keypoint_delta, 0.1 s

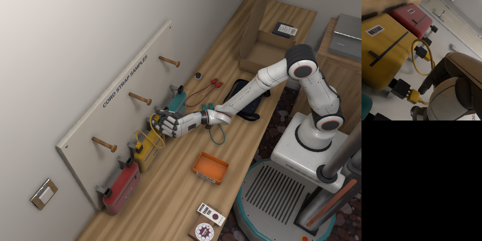R -107 1121 837, -88 -1 47, -47 1 -88, 16, tips 20 41 176, 21 94 178, 10 63 92, -14 59 83, -31 58 75. Camera 1368, 0 81 59, 100 0 0

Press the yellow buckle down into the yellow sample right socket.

R500499500498501496502501504t501502500i500496499m499500511r500497508l501498508
